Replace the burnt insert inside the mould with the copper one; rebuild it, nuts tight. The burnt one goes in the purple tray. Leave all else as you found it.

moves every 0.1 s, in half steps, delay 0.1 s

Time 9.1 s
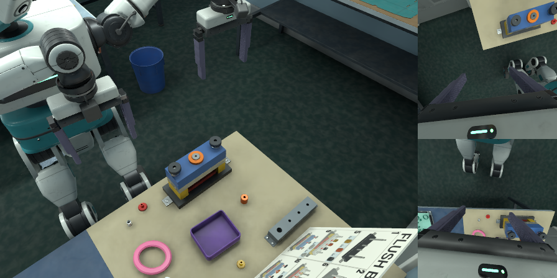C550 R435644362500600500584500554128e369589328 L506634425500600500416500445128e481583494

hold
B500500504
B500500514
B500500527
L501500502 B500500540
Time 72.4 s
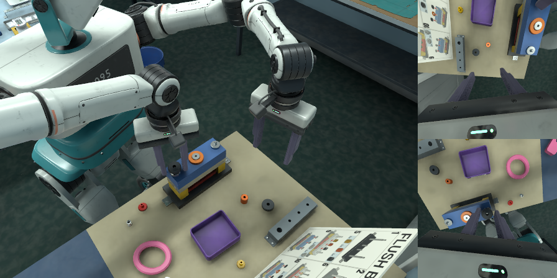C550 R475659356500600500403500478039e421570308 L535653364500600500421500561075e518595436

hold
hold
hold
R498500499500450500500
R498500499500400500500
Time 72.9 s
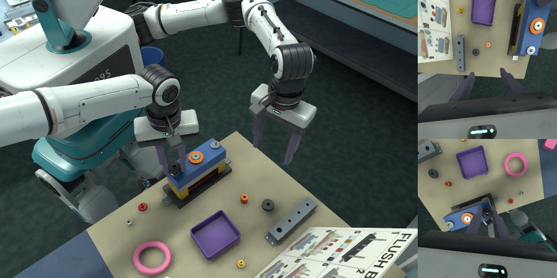C550 R475659356500600500402500481030e421569308 L535653364500600500421500561075e518595436

R498500499500382500500
R498500499500380500500e510530482
R500500500500382500500
R500500500500382500500
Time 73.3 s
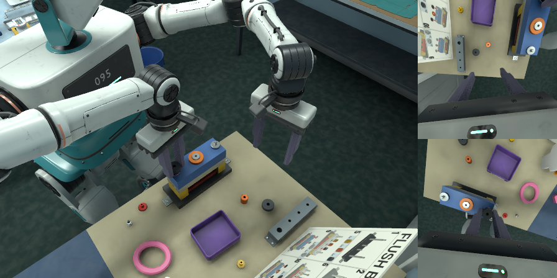C550 R475659356500600500447500415030e423576303 L535653364500600500421500561075e518595437

R500500500500380500500
R500500500500380500500
R500500500500382500500e507526490
R500500500500382500500
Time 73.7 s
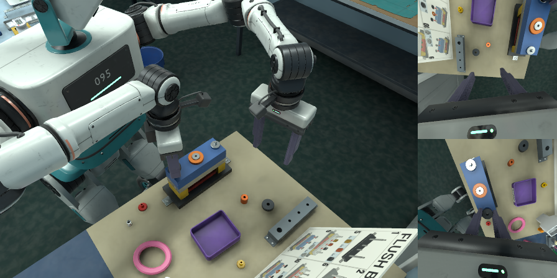C550 R475659356500600500533500406030e425584300 L535653364500600500421500561075e518595437

R499500502500382500500
R499500502500382500500
R499500502500380500500e506524493
R499500502500380500500
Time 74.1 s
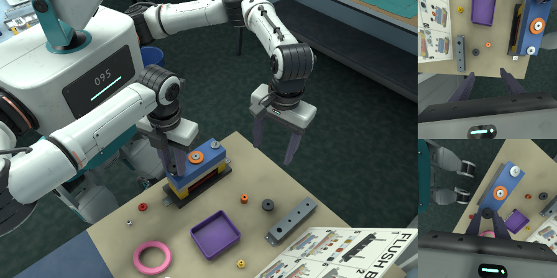C550 R475658356500600500594500466030e427590298 L535653364500600500421500561075e518595437

R499500502500382500500
R498500501500382500500
R498500501500380500500e504518495
R498500501500380500500
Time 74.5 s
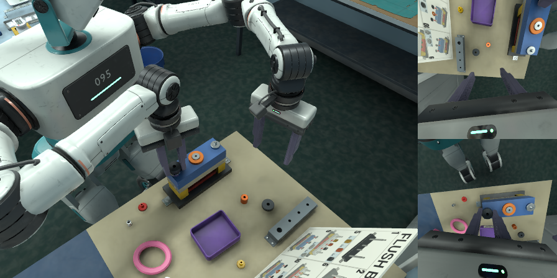C550 R475658356500600500585500553030e428596297 L535653364500600500421500561075e518595436

R498500501500380500500
R498498501500380500500
R498498501500382500500
R498498501500390500510e504514499
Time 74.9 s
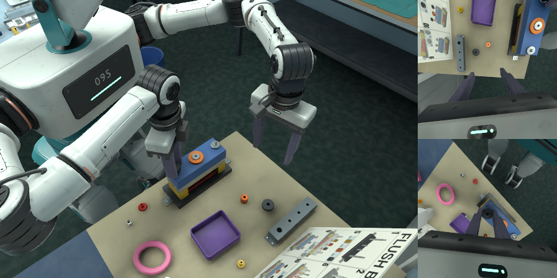C550 R475658356500600500511500599030e430600296 L535653364500600500421500561075e518595436

R498500501500430500500
hold
R498500499499496502500
hold
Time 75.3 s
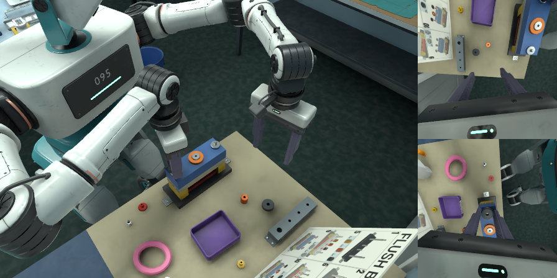C550 R475658356500600500459500591040e430603296 L535653364500600500421500561075e518594437

R500500500
hold
hold
R500500500500548500500
R500500500500598500500
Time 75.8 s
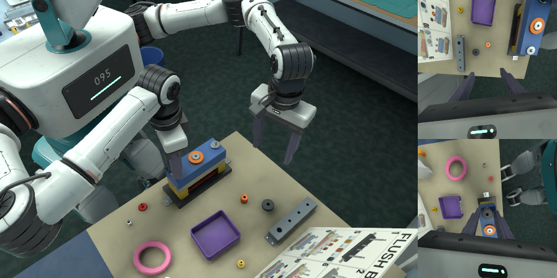C550 R475658356500600500459500591040e431603296 L535653364500600500421500561075e518595437

R500500500501614498500e492480500
R500500500501614498500
R500500500500616500500
R500500500500616500500e493472504
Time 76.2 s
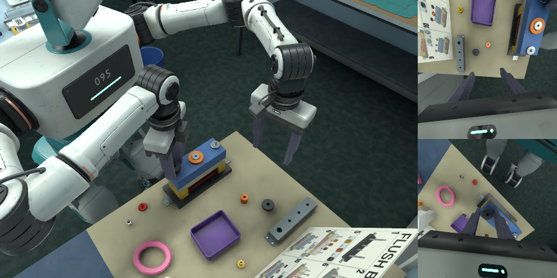C550 R475658356500600500536500593040e429599296 L535653364500600500421500561075e518595437

R499500502500616500500
R500498500502616501500
R500500500502616501500
R500500500500616500500
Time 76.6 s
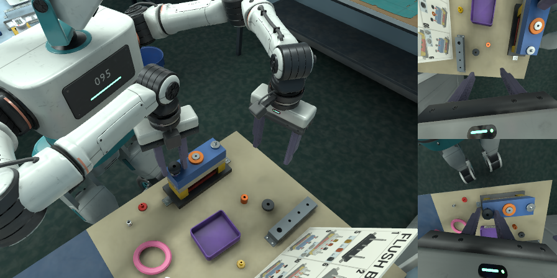C550 R475658356500600500595500532040e428594297 L535653364500600500421500561075e518595436

R500500500500614500500e490470505
R500498500500614500500
R500498500500616500500
R500500500501616498500
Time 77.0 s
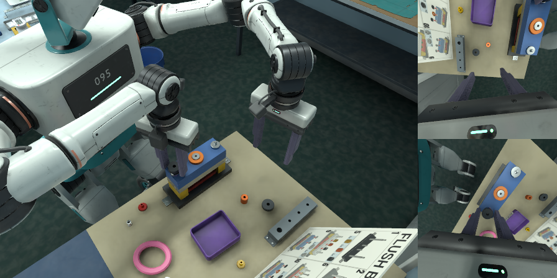C550 R475658356500600500586500448040e426588298 L535653364500600500421500561075e518595436

R500500500500614500500e490470512
R500500500500614500500
R502500501500616500500
R500500500500616500500
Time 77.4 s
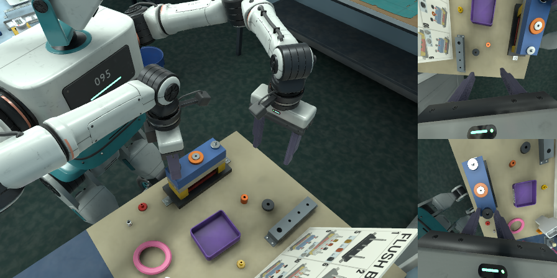C550 R475658356500600500515500401040e424582301 L535653364500600500421500561075e518595436

R500500500500614500500
R500500500500614500500e489462522
R500500500500616500500
R500498500500616500500
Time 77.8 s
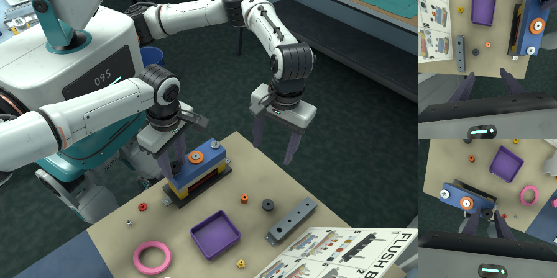C550 R475658356500600500434500425040e422575304 L535653364500600500421500561075e518595436

R500500500500614500500
R500500500500608500481
R499500502500570500500
R500498500500528500500
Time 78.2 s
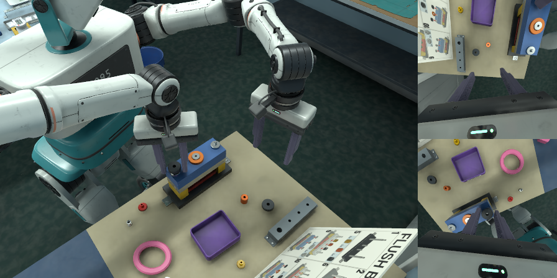C550 R475658356500600500400500500040e420568309 L535653364500600500421500561075e518595436

R500500500500508500500
R498500499
hold
hold
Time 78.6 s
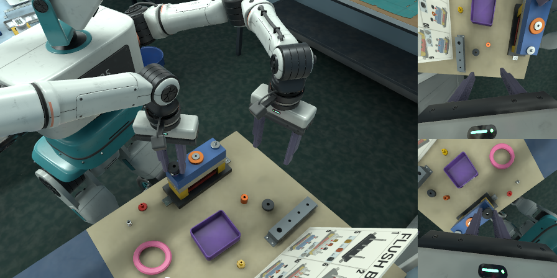C550 R475658356500600500401500514030e420567310 L535653364500600500421500561075e518595436

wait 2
R498500499499450502500
R498500499499402502500
R498500499500384500500
R498500499500384500500e509530478
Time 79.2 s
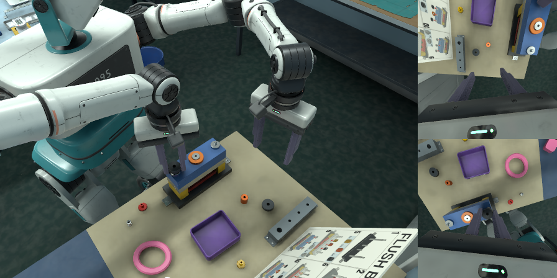C550 R475658356500600500405500468030e421570308 L535653364500600500421500561075e518595436

R498500499500384500500
R500500500500384500500
R500500500500384500500
R500500500500384500500
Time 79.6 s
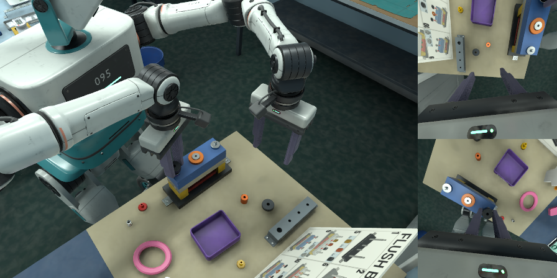C550 R475658356500600500465500406030e423577303 L535653364500600500421500561075e518595437

R500500500500384500500e508528488
R500500500500384500500
R500500500500384500500
R500500500500384500500
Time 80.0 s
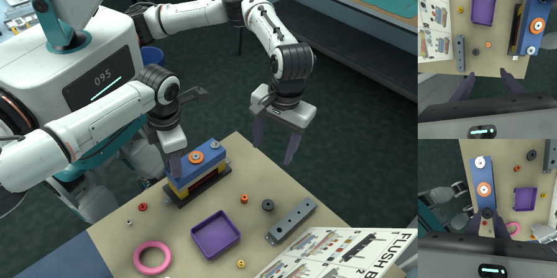C550 R475658356500600500549500413030e425584300 L535653364500600500421500561075e518595437

R499500502500384500500e508524494
R499500502500384500500
R499500502500384500500
R499500502500384500500
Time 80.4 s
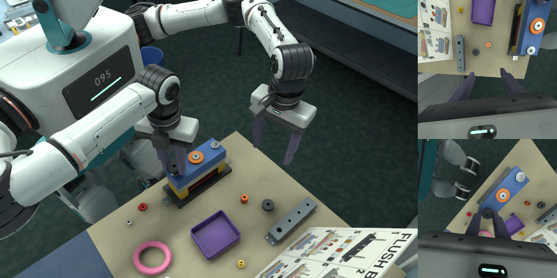C550 R475658356500600500598500482030e427590298 L535653364500600500421500561075e518595436

R499500502500384500500e507520496
R498500501500384500500
R498500501500382500500
R498500501500382500500
